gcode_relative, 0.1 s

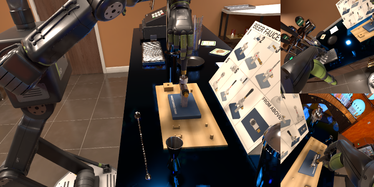R 546 -159 1168, 1 0 -100, -25 -97 0, 18, tips 14 31 124, 24 62 125, 6 64 125, -10 43 56, -22 42 51. L 322 262 1249, 0 0 -100, -100 0 0, 96, tips 15 12 123, 21 -106 124, 4 -106 125, -13 -107 122, -28 -104 102. Base. Camera 329 -750 1406, 8 85 -53, 99 -14 -8

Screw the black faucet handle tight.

T1 G91 G1 X0.0 Y0.0 Z0.0 A0.0 B0.1 C-0.1 S3.0
T2 G91 G1 X-0.4 Y0.2 Z0.1
